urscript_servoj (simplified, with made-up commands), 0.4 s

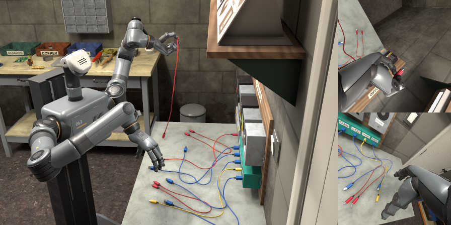R joints 79 58 -48 112 -113 95 -114, 504 -49 201, 0 0 -100, 100 0 0, 96, tips 17 -13 122, 29 106 123, 6 107 125, -18 107 121. L joints 78 137 -19 120 -99 99 37, 335 441 551, 73 61 30, -1 -44 90, 0, tips 31 -34 107, 25 -55 110, 6 -45 64, -14 -43 56. Torso joints 565. Base. Camera 1256 -959 1002, -52 73 -45, 82 57 -3
right: servoj([1.3871, 1.0173, -0.8421, 1.9633, -1.9738, 1.6625, -1.9981])
right: rq_move(0)
right: set_thumb([0.017, -0.013, 0.122])
right: set_index([0.029, 0.106, 0.123])
right: set_middle([0.006, 0.107, 0.125])
right: set_ring([-0.018, 0.107, 0.121])
left: servoj([1.3556, 2.3826, -0.3345, 2.0962, -1.7285, 1.7202, 0.6398])
left: rq_move(255)
left: set_thumb([0.031, -0.034, 0.107])
left: set_index([0.025, -0.055, 0.110])
left: set_middle([0.006, -0.045, 0.064])
left: set_ring([-0.014, -0.043, 0.056])
set_torso([0.565])
set_base([0.000, 0.000, 0.0000])

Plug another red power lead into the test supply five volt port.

left: servoj([1.2538, 2.3494, -0.1707, 1.9673, -1.8565, 1.6352, 0.3904])
left: rq_move(254)
left: set_thumb([0.030, -0.053, 0.097])
left: set_index([0.024, -0.037, 0.096])
left: set_ring([-0.013, -0.043, 0.056])
set_base([0.000, 0.000, -0.0003])
